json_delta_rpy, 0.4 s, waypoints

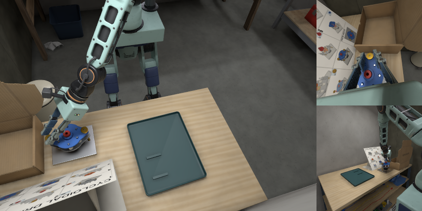R 518 -371 120, 23 -67 -71, -95 -32 -1, 30. Base. Camera 905 -142 806, -51 21 -83, 27 96 8

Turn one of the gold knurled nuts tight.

{"arm": {"position": {"x": 0.5, "y": -0.9, "z": -1.0}, "rotation": {"roll": 2.3, "pitch": 1.0, "yaw": 0.0}, "grip": 0.28}, "base": {"forward": 0.0, "left": -0.1, "turn_left": 0.0}}
